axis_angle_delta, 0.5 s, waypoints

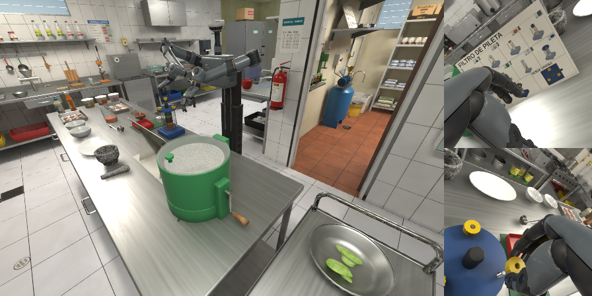R 555 -69 276, -1 0 -100, 80 -60 -1, 21, tips 17 27 123, 25 65 125, 6 65 124, -13 42 57. L 554 231 264, 0 0 -100, -98 -18 0, 77, tips 17 1 124, 28 -92 125, 6 -93 125, -13 -40 67. Base. Camera 1234 1224 656, -60 -61 -51, -70 71 -3

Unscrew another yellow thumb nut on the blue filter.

right position: -2.8 -8.3 -2.3; rotation: 0.03 0.01 1.00 10.4; gripper: 0.7; thumb: 0.2 1.9 -0.6; index: -0.1 -1.0 -0.3; middle: 0.0 -1.0 -0.4; ring: 0.0 -0.1 0.1
left position: 0.0 0.0 0.1; gripper: 4.6; thumb: 0.0 -1.7 0.0; index: -0.1 1.5 0.0; middle: 0.0 1.7 0.0; ring: 0.0 0.0 0.0
base: 0.0 0.0 0.0
